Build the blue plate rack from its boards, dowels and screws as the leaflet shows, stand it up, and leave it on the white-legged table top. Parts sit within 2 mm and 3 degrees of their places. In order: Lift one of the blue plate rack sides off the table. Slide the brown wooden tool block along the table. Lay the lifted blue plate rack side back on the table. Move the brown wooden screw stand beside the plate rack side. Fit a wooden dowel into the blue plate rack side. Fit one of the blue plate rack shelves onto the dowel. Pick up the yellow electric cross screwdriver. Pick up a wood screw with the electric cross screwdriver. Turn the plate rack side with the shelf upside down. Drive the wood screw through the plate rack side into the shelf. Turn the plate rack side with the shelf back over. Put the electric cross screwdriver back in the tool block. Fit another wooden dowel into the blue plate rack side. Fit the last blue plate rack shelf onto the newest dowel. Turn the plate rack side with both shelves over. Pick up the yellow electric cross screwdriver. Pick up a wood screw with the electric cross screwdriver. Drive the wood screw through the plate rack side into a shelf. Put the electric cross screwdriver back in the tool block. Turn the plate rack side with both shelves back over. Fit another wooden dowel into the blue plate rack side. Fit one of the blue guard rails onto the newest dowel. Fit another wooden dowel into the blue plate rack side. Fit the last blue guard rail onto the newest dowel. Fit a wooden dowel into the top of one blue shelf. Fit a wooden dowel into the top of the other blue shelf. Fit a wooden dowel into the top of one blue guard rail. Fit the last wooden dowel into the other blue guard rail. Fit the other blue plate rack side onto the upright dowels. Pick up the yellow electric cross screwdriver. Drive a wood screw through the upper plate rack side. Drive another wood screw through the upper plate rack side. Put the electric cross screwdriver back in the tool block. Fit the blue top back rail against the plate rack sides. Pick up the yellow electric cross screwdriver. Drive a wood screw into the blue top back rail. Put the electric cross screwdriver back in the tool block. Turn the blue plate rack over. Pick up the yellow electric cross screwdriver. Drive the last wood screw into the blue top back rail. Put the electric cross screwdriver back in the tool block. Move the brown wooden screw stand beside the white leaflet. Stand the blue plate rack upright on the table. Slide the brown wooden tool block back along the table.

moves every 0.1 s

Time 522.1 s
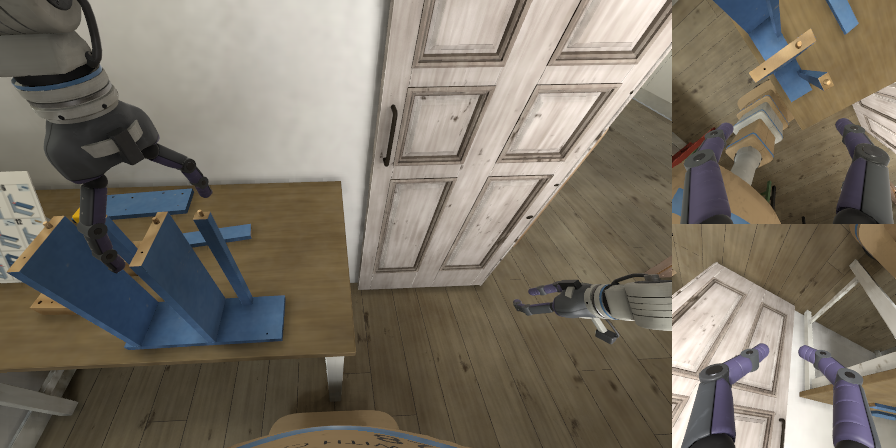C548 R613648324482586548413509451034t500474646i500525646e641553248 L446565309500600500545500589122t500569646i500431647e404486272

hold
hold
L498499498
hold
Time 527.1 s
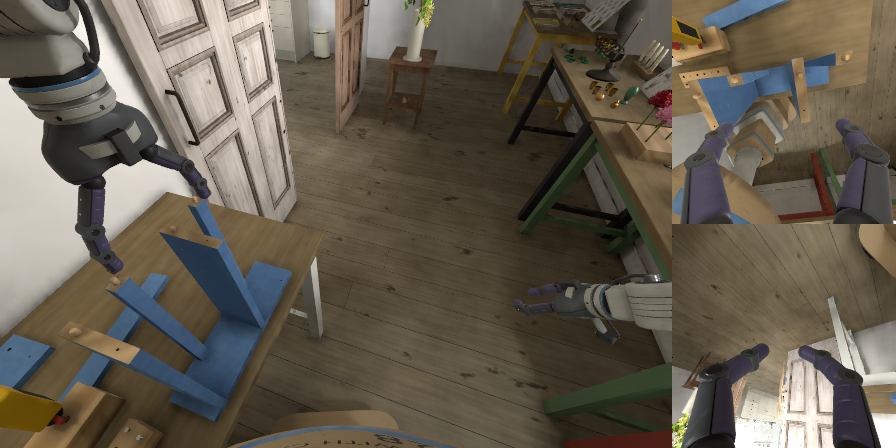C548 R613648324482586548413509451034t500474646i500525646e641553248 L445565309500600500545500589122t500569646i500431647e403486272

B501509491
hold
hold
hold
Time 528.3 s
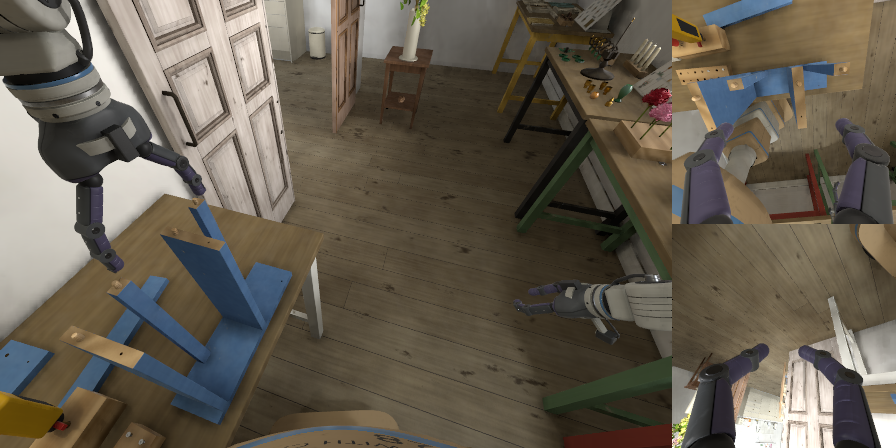C548 R613648324482586548413509451034t500474646i500525646e641553248 L444564310502600501534499594122t500569646i500431647e402486272

L479499513500465492500
L477501516499459490500
L478504516497458489500
L479507516495457488500
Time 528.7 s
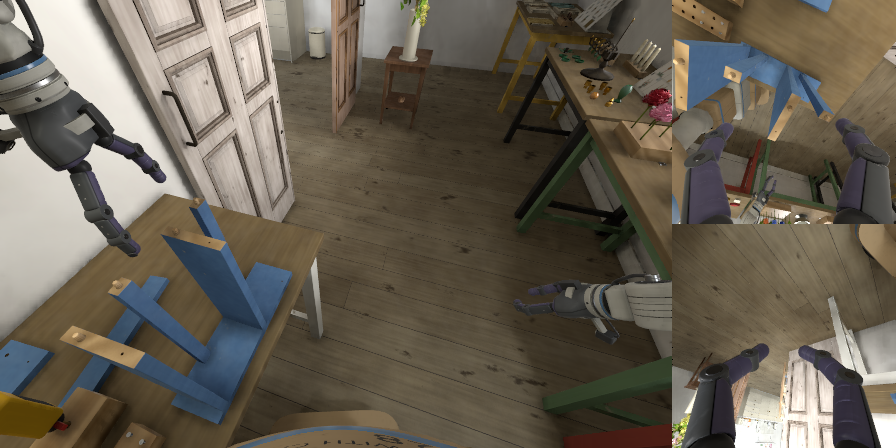C548 R613648324482586548413509451034t500474646i500525646e641553248 L435566317516599503475502597122t500569646i500431647e391494271

L479511516494458488500e478521499
L478514516492458488500e479522498
L477517516491459488500e480525499
L476521515490459488500e480527499
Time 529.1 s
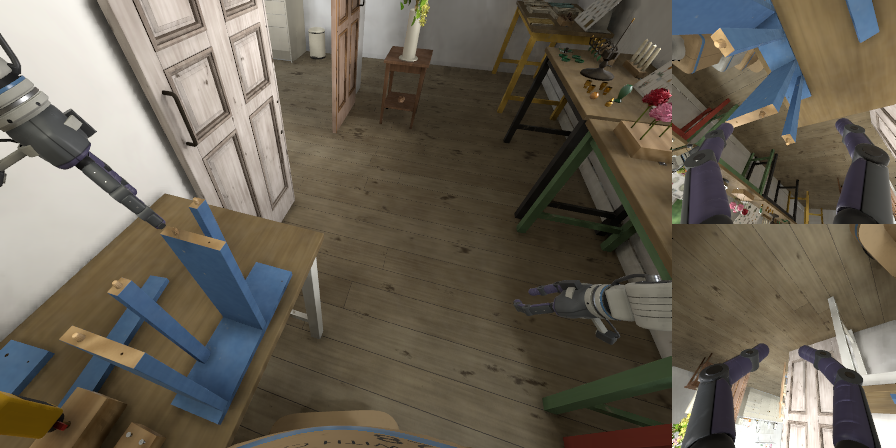C548 R613648324482586548413509451034t500474646i500525646e641553248 L428572324530595505429519567122t500569646i500431647e381504271

L474524513488459488500
L471528512487458488500
L468532511486457489500
L466534508485458490500
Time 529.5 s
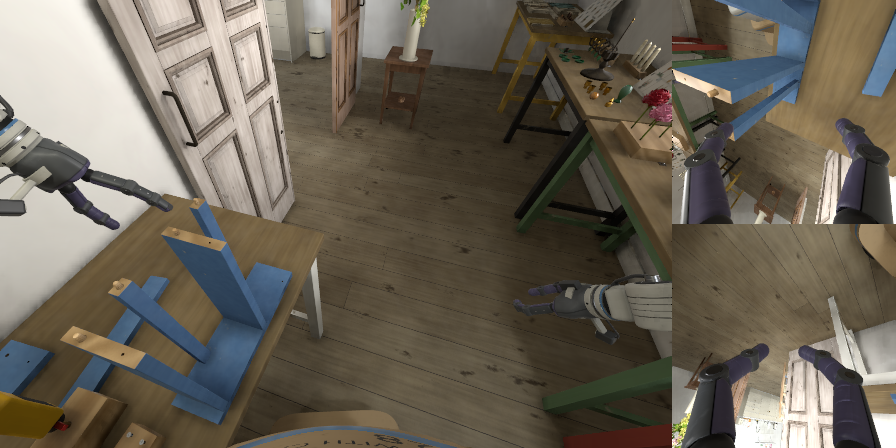C548 R613648324482586548413509451034t500474646i500525646e642554248 L414586331543590510410543500122t500569646i500431647e374516269

L463538504484458490500
L460541499484458491500
L460541495485460493500
L460540491485462494500
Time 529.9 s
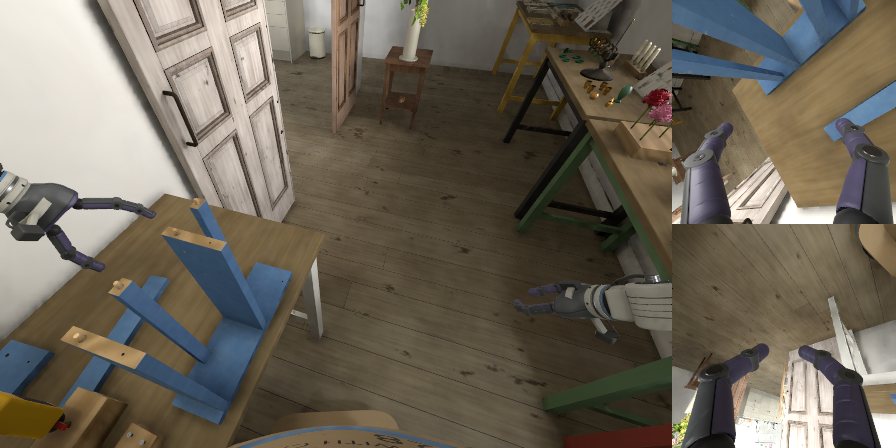C548 R613648324482586548413509451034t500474646i500525646e642553248 L398604331547587516436546439122t500569646i500431647e368529265

L460539488485465495500
L459539484485465496500
L460536480486467497500
L460535477487469498500e494512489
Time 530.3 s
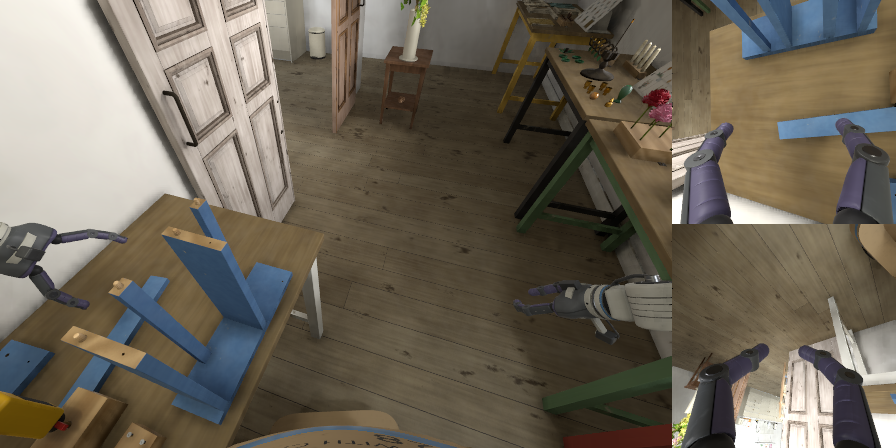C548 R613648324482586548413509451034t500474646i500525646e642554248 L380621324543588519479531407122t500569646i500431647e365538260

L460533474488470499500
L461532472488470500500
L462529470488472500500
L461527467489473501500
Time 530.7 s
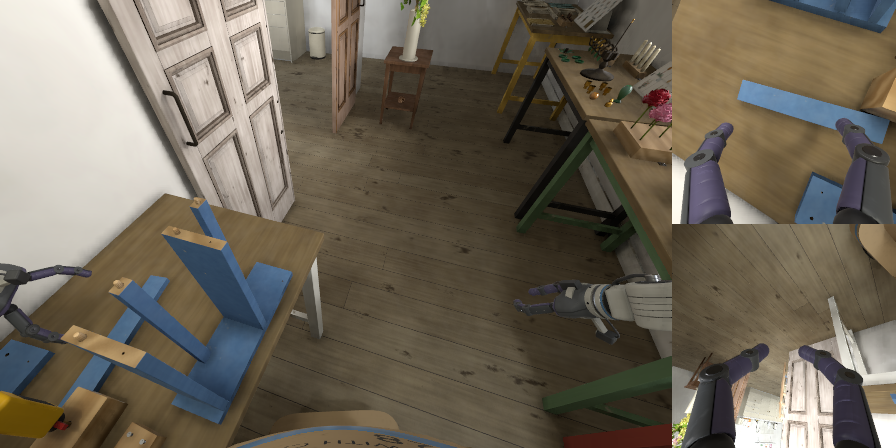C548 R613648324482586548413509451034t500474646i500525646e642553248 L362635312535591520522512403122t500569646i500431647e363543255

L461525464489473502500
L463522463490474502500
R500499499 L463520460490475503500
L463518459490475504500
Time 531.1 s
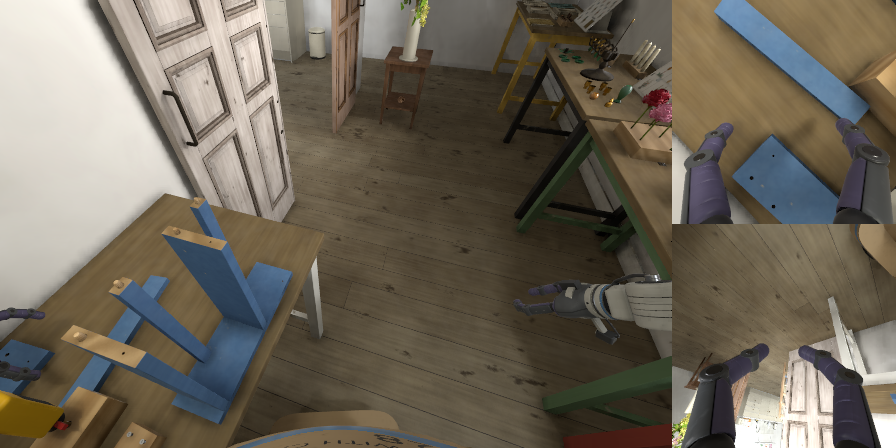C548 R613648324482586548413509451034t500474646i500525646e642553248 L346646295525595517557499418122t500569646i500431647e362547250

L464515458490476505500
L465512457491477505500
L464509455491477506500
L465507455491477506500
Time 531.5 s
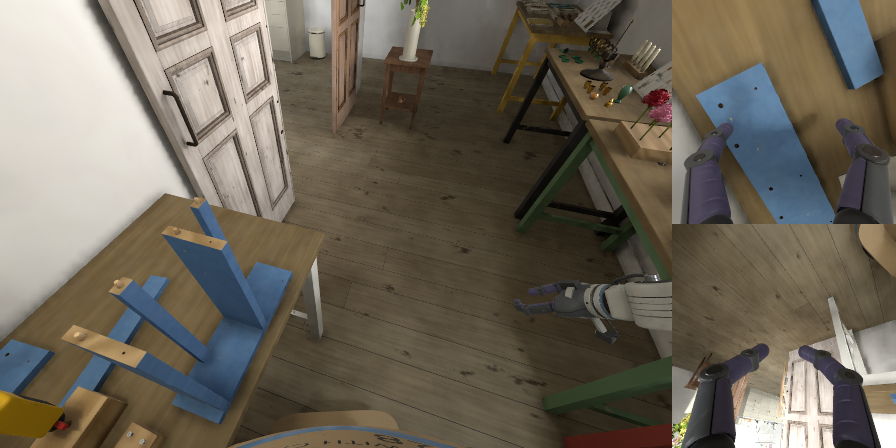C548 R613648324482586548413509451034t500474646i500525646e642554248 L329651277513599510582495444122t500569646i500431647e361549245

L466504455492478507500
L467502454492478507500
L471499459493481507500
L478498468495486506500
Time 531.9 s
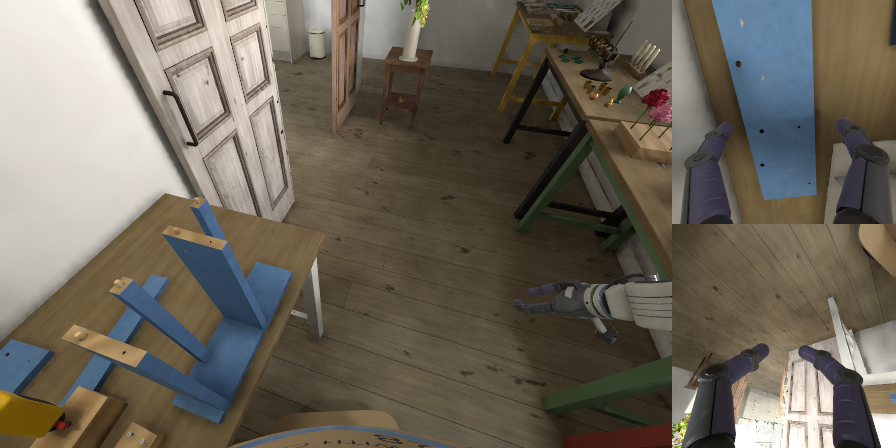C548 R613648324482586548413509451034t500474646i500525646e642554248 L316653259502600502596498472122t500569646i500431647e360551241

L488498482497493504500
L497498493
hold
L501498500500500500500
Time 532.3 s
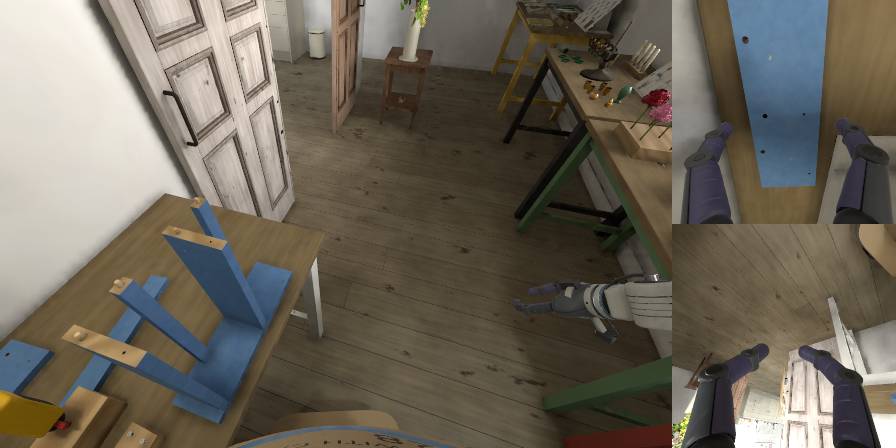C548 R613648324482586548413509451034t500474646i500525646e642554248 L314652256500600500597500475122t500569646i500431647e360551240

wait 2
L501499499
hold
L501505500
L501516500501499500500
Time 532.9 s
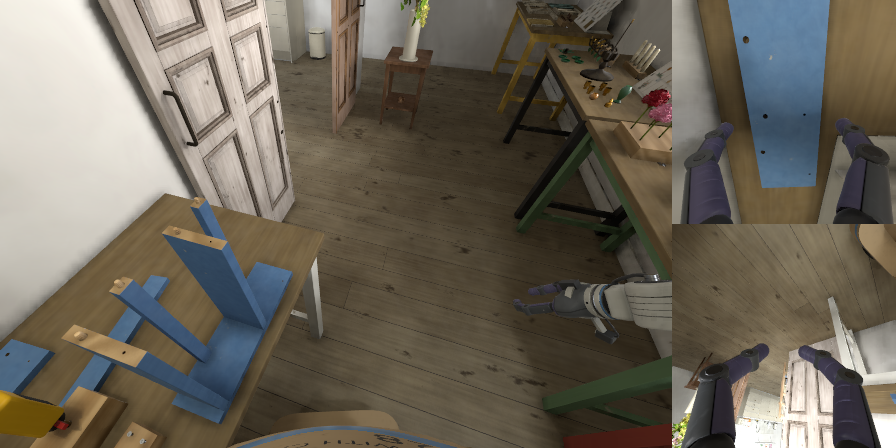C548 R613648324482586548413509451034t500474646i500525646e642554248 L314653256500600500597500476122t500569646i500431647e360552241

L501521500
L501520500
L500515499
L501513499
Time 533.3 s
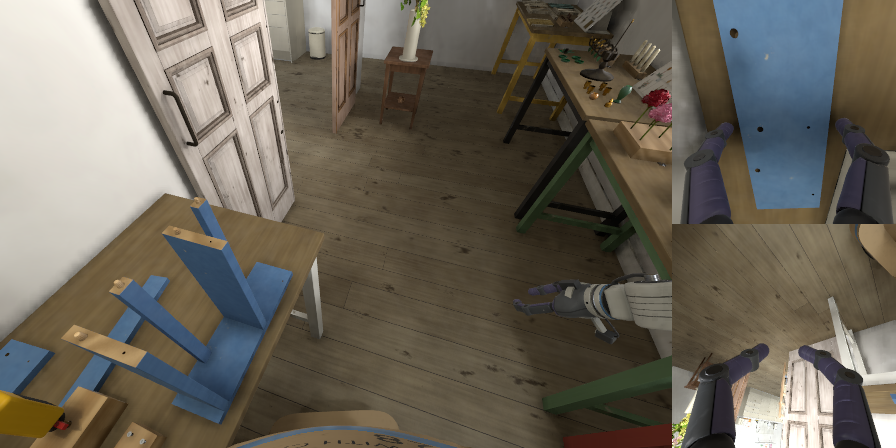C548 R613648324482586548413509451034t500474646i500525646e642554248 L314662256501600501597500476122t500569646i500431647e363561244

L501510499
hold
hold
hold
